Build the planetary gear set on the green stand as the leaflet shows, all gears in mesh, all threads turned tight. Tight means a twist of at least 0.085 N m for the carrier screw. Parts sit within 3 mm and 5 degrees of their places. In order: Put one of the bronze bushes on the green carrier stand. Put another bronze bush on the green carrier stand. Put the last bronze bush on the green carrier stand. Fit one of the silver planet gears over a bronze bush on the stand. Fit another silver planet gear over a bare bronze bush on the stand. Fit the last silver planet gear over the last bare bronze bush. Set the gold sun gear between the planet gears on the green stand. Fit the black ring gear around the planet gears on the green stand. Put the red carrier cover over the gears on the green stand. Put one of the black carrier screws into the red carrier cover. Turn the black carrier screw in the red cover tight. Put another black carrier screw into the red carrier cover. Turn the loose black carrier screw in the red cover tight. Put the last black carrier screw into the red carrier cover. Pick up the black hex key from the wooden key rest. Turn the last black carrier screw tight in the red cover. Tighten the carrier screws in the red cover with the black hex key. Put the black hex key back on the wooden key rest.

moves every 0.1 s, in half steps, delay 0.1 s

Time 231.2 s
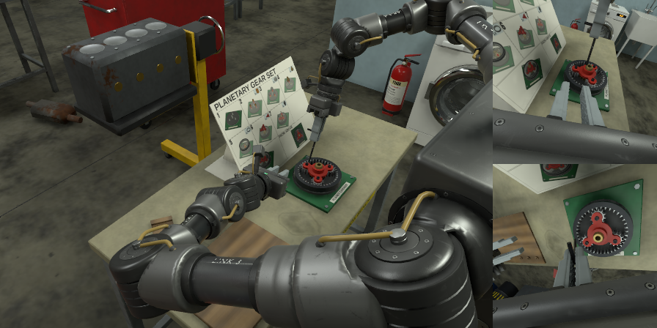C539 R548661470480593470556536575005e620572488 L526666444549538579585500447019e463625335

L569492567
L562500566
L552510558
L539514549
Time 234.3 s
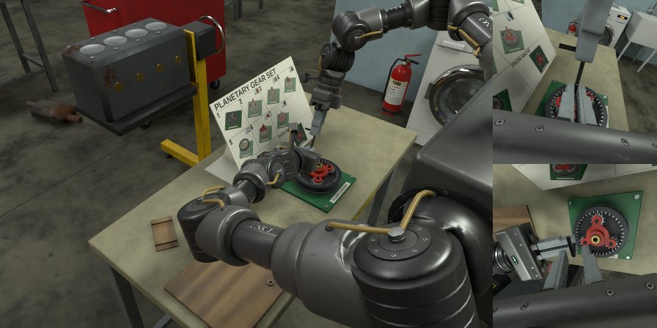C539 R549656473480593468549538579023e621570488 L547669469549538579585500447005e483629360

R543494553521514508500 L491492484
R542508556526516511500 L480486469
R541516555529518511500 L461482454497496500500
R538520552529520511500 L448482445490494501500e443474457
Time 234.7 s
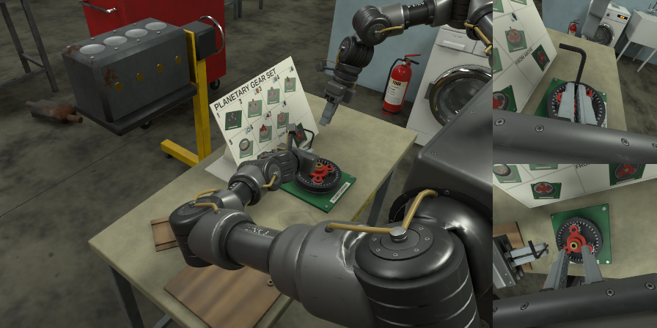C539 R558656485471595486555528579023e635569488 L544667464548538579585500448005e480628357

R538520552529520511500e564514493 L435494446480490502500e444464462
R541518555528520513500 L427506452473484503500e452460468
R542518556528520513500 L423516459469480504500
R544520555529518511500 L423522465469480504500
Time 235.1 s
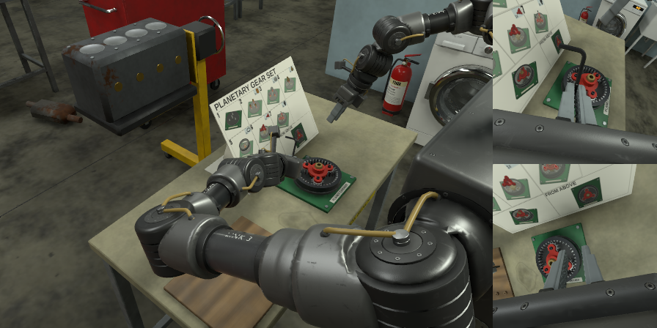C539 R567660497462592511564518574023e649573487 L530666453540550577590494457005e469622349

R544518555529518511500 L421524469469480504500
R541516555529520511500 L420524467469480504500
R541516552529520511500 L421524466467480505500
R541516552528518513500 L421524466467480505500
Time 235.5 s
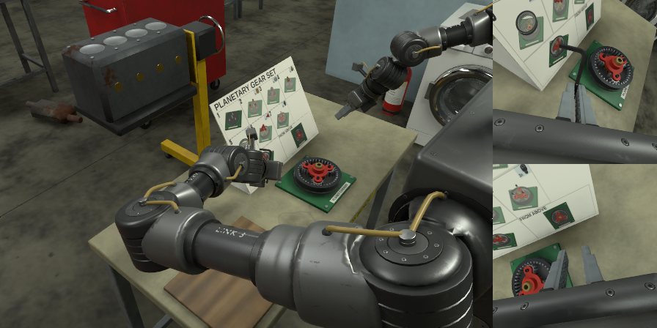C539 R576664509458583536574508567023e661578484 L513671446528568568596488473005e463614346

R543516553529518514500 L422522468469482504500
R545516553530520513500 L424522466469482504500
R545516553528518513500 L424522463467480503500
R544516552525516510500 L421522463469480504500
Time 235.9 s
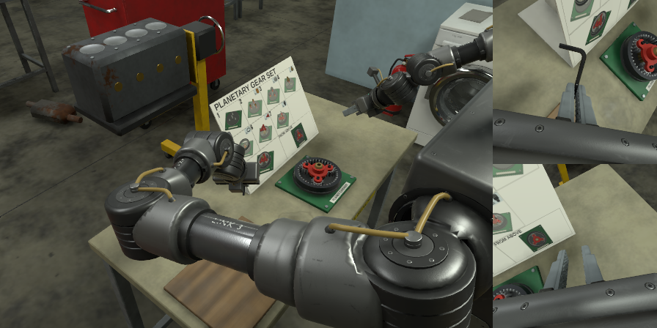C539 R585667520458569558582502557023e671585480 L496676439517583553599486490005e460607346

R543514545517510507500 L423522465467480505500
R534512534508504503500 L423520465467480505500
R519508521 L424520463469480504500
L424520463469480504500
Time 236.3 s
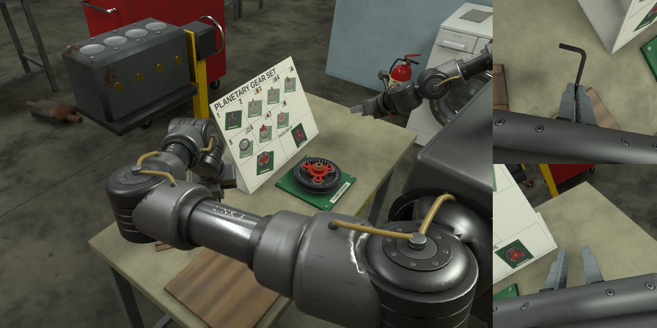C539 R593670529459561568585500552023e675588477 L479681431508594534599489508005e461601349

L423520462469480504500
L423518462469482504500
L421522460469482504500
L421524463471482504500
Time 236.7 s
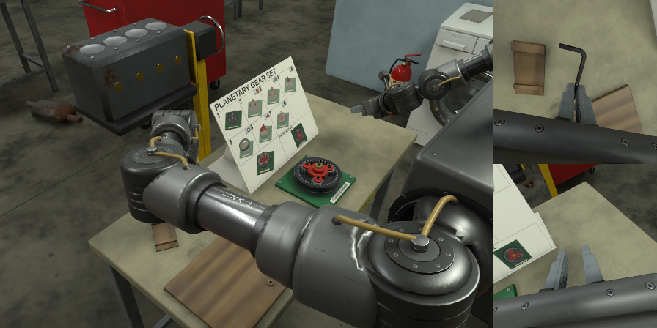C539 R593671529459561568585500552023e675589477 L463685422503599512597495524005e465598356

L429532469481488503500
L440540476493496504500
L463544485
L483542493
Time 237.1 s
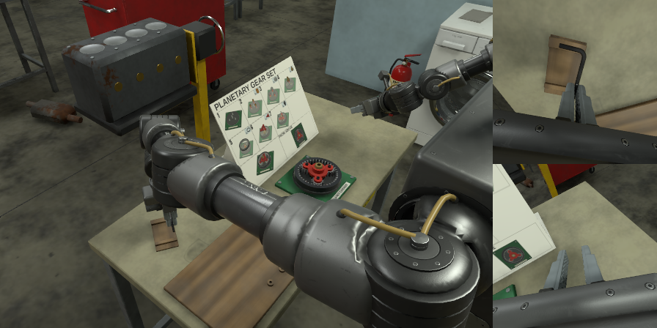C539 R594671529459561567585500552023e675589477 L449693416500600500595500531005e473600365

L497524500
L500508500
hold
hold
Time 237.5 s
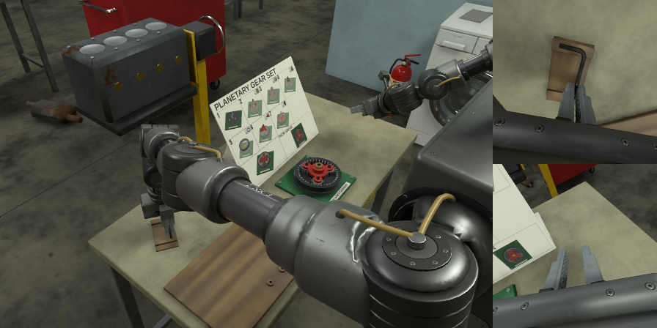C539 R594671529459561567585500552023e675589477 L448697416500600500595500531005e476604367

hold
hold
L501512501
L503522500
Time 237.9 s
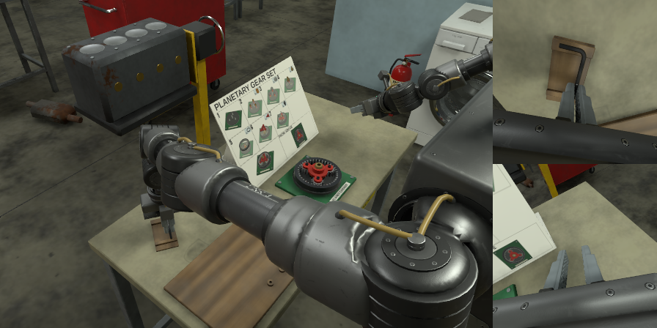C539 R593671529459561568585500552023e675589477 L448697416500600500595500531005e476604367

L503522500
L497514500
R500498500 L499508499
L499506499
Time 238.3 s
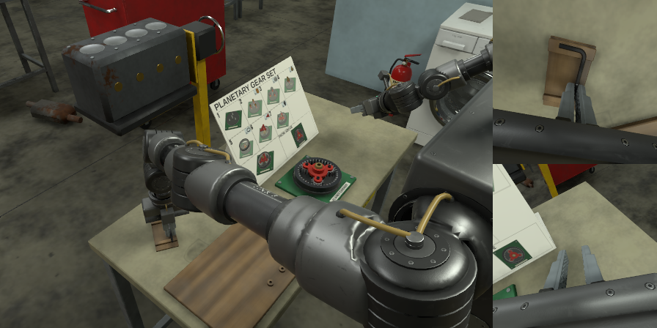C539 R593671529459561567585500552023e675589477 L448701416500600500595500531005e479607369

hold
hold
L500506500499498499518
hold
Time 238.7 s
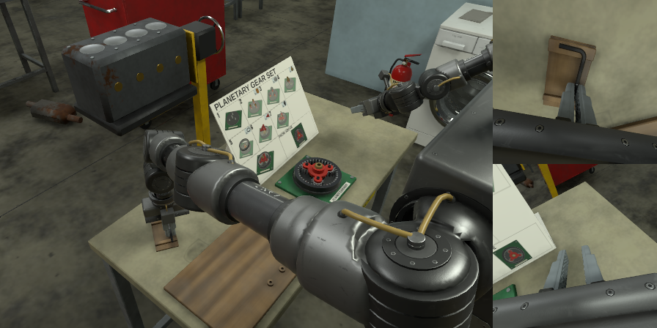C539 R594670529459561568585500552023e675589477 L448701416500600500595500531005e480607369

L500506500499500501500
L499504499
L499496499
L500474497
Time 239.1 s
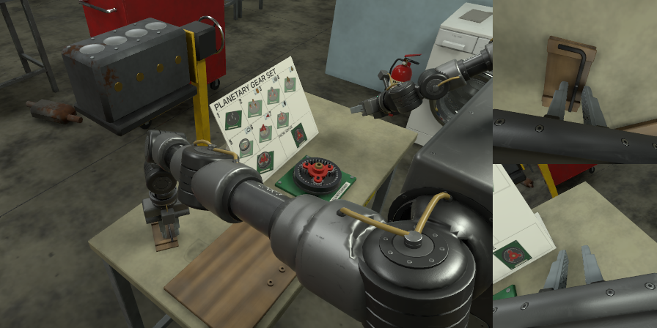C539 R593671529459561567585500552023e675589477 L448702416500600500595500532023e482608371

L503448497
L505424493
L512414486e433430447
L521414478e440422449
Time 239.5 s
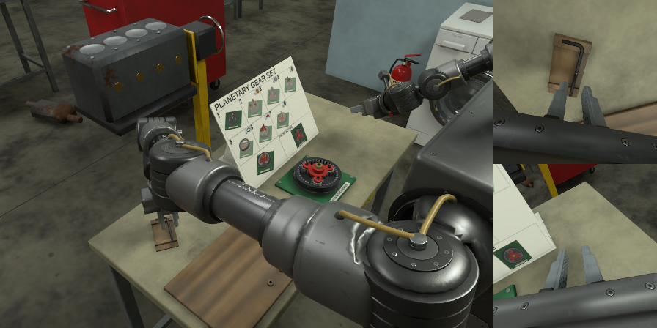C539 R593671529459561567585500552023e675589477 L449692415499600500595501532023e472601364

L530428470e453428454
L530448473e469442463
L521464478e481458476
L511480488e492478488
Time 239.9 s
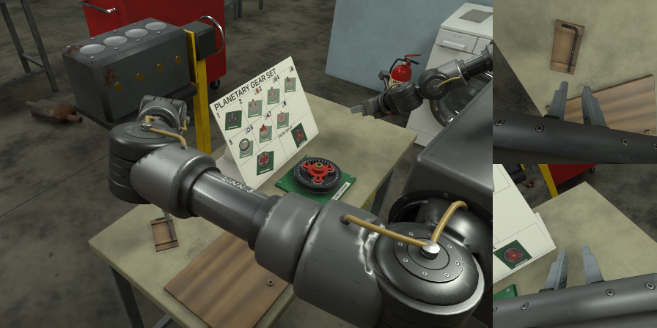C539 R594671529459561568585500552023e676589477 L454676410499600500595501531023e462586354

L504494496e499488499
Le501500501
hold
hold
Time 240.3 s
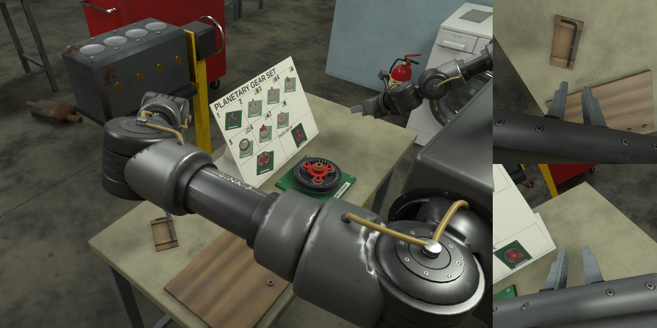C539 R593670529459561567585500552023e675589477 L455674409500600500595500532023e461583353

hold
hold
hold
hold
